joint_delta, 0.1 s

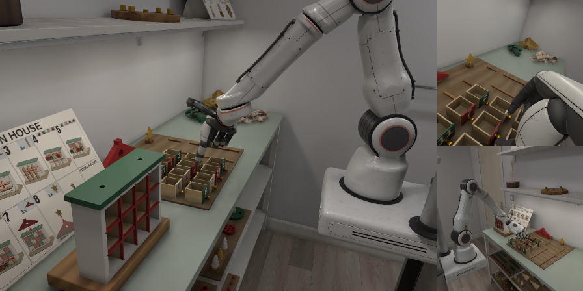R joints -14 14 128 -86 53 141, 598 -32 969, 36 -2 -93, 21 -97 10, 33, tips 21 28 176, 21 105 178, 9 62 105, -14 57 94, -30 55 84. Torso joints 568. Base. Camera 232 948 1427, 27 -88 -38, -94 -32 7

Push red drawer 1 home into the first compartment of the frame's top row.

R512516505501480639501t500500500i500500500m500500500r500500500l501500499
